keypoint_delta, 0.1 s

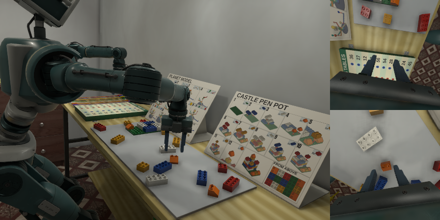R 64 376 863, 0 100 1, 100 0 -3, 48. L -235 277 1336, 0 100 0, -89 0 -47, 48. Base. Camera 441, 2 26 97, 100 -8 0

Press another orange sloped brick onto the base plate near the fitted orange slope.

R503510496500500500500500501 L500500500 B500500500
